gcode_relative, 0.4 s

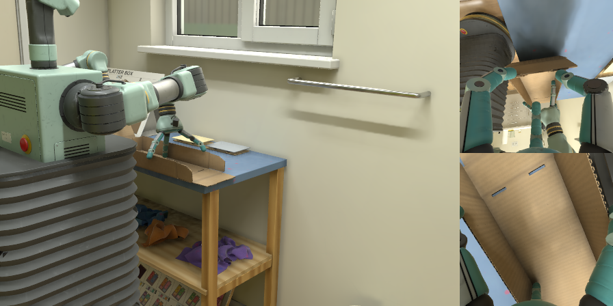R 495 44 30, -10 -29 -95, -57 80 -19, 142, tips 0 -109 127, 95 55 129, -96 56 128. L 472 335 125, 5 -46 -89, 92 36 -14, 75, tips 0 44 147, 42 -21 147, -39 -23 147. Base. Camera -593 -1152 483, 73 63 -26, 66 -75 2

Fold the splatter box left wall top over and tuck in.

T2 G91 G1 X1.0 Y74.3 Z-20.9 A-0.7 B2.9 C3.6 S73.3
T2 M100 (index) 0.7 0.0 -1.1
